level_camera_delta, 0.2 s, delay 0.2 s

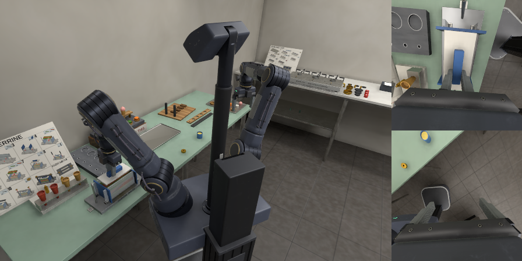R 285 573 1258, 0 100 0, 90 0 43, 110. L -376 758 887, -5 100 1, 82 5 -57, 19. Base. Camera 888, 2 50 86, 100 -3 0

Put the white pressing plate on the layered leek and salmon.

R500500500 L500507500501500508482 B500500500
